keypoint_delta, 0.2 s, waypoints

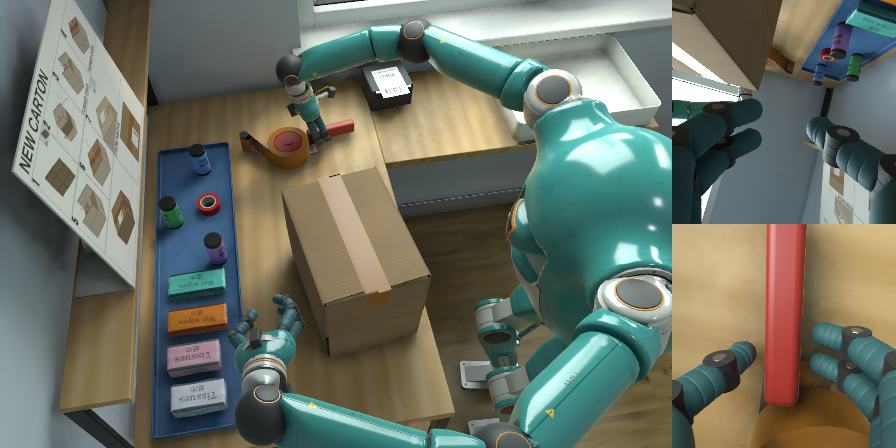R -69 1110 1103, 23 97 10, 37 0 -93, 37, tips 0 -28 145, 12 27 147, -12 25 146. L -128 834 428, -10 49 86, -95 21 -24, 30, tips 0 24 145, 12 -22 147, -12 -23 147. Base. Camera 1144, -2 81 58, 100 2 0

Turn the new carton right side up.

R500500500498500504502500495t500498501i500502500m500503500 L500500500496501499504499501t500500500i500499500m500500499 B500500500
